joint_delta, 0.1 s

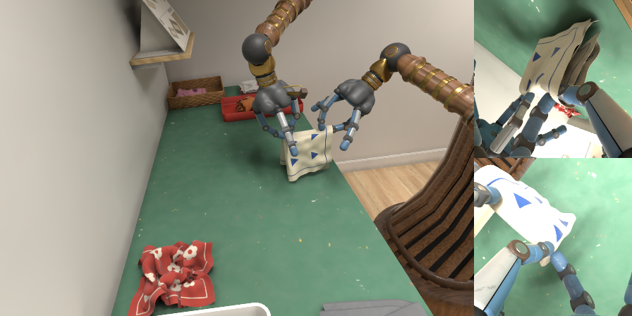R joints 7 76 -101 60 95 -82 52, 705 45 165, -25 -1 -97, 97 2 -25, 0, tips 0 -11 179, 140 0 161, 0 7 175, -141 0 161. L joints 63 30 -119 124 -15 -88 64, 578 42 165, 71 2 -71, -71 -1 -71, 0, tips 0 11 179, 139 0 161, 1 -7 175, -140 0 160. Torso joints 482. Base. Camera 869 934 644, 0 -85 -52, -99 7 -10

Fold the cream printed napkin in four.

R524499491515498504492500t500506497i500500499m500493495r500500500 L467472521477483497496501t500494497i501500499m499510494r501500500 B500500500
